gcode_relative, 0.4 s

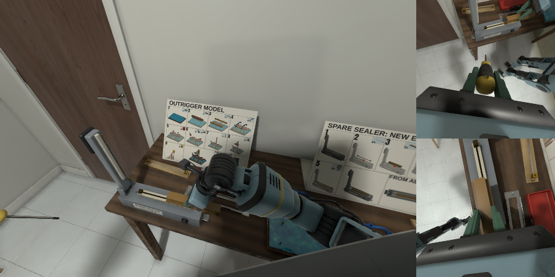R 402 -5 123, 21 43 -88, 90 -43 1, 25. L 316 390 352, 27 -39 -88, -82 -57 0, 33. Base. Head -10 41. Camera 108 -15 642, 74 -14 -66, -18 -98 0

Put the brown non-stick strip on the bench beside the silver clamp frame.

T1 G91 G1 X-43.2 Y-77.5 Z-1.1 A0.2 B-0.3 C0.5 S0.0
T2 G91 G1 X0.0 Y0.0 Z0.0 A0.0 B0.0 C0.0 S0.0
